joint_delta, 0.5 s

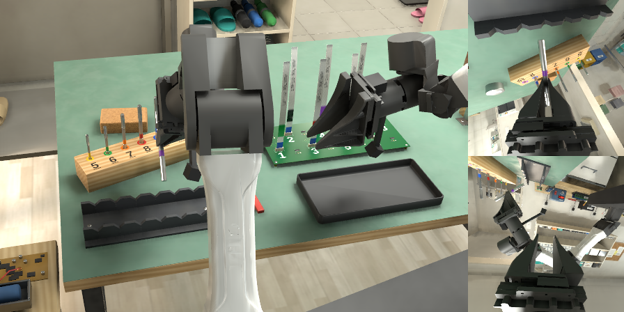R joints 22 11 131 -34 28 -22, 391 -11 169, 8 99 -15, -99 7 -10, 29. L joints 18 32 88 22 114 3, 567 203 104, 66 21 -72, 2 96 29, 8. Camera -244 478 721, 71 -37 -60, -43 -90 5

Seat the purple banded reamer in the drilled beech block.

L562574519112637562492
